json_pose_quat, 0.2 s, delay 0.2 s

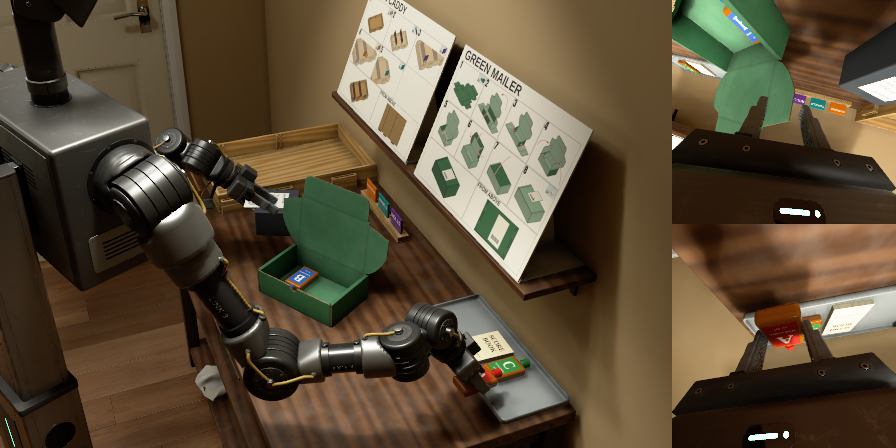R 529 -592 855, 51 -18 -84, 33 94 0, 49. L 565 68 947, 58 -51 -64, 59 80 -10, 45. Base. Camera -452 -1229 1969, 57 61 -55, 72 -69 0
{"right": {"position": [0.529, -0.592, 0.855], "rotation": [0.277, 0.159, 0.947, -0.049], "gripper": 0.049}, "left": {"position": [0.565, 0.068, 0.947], "rotation": [0.387, 0.263, 0.865, -0.178], "gripper": 0.045}, "base": [0.000, 0.000, 0.000]}

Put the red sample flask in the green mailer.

{"right": {"position": [0.538, -0.491, 0.866], "rotation": [0.274, 0.092, 0.957, -0.031], "gripper": 0.039}}
